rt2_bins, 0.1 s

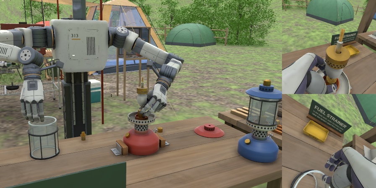R 535 -268 177, -16 7 -98, 97 -15 -17, 17, tips 15 31 124, 21 63 125, 4 63 125, -13 63 122, -27 66 109. L 592 127 168, -13 -65 -75, -98 20 0, 25, tips 15 -23 125, 22 -63 126, 5 -63 126, -10 -43 56, -22 -42 51. Base. Camera 1548 -340 524, -87 42 -26, 43 90 2

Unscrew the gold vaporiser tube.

0 128 128 128 128 128 128 209 128 128 128 128 128 128 128 128 128 128 128 128 128 128 128 136 130 127 120 131 128 153 128 133 128 128 122 128 128 122 128 128 129 129 128 129 130 128 128 128
